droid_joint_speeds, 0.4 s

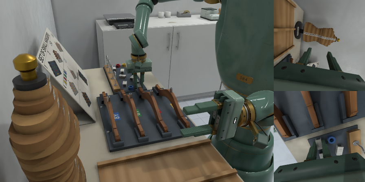R joints 65 79 -97 116 85 -70 -1, 322 -388 22, -1 1 -100, 90 -43 -1, 17. L joints 38 37 -69 111 -35 -52 16, 540 78 189, 93 -36 0, 0 0 100, 52. Torso joints 355. Base. Camera 869 322 487, -53 -70 -49, -80 60 0

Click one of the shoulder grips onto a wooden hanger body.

[0.06, 0.05, 0.04, 0.09, 0.09, -0.12, 0.03, 0.91, 0.00, 0.00, 0.00, 0.00, 0.00, 0.00, 0.00, 0.53, 0.000, 0.000, 0.000, 0.000]
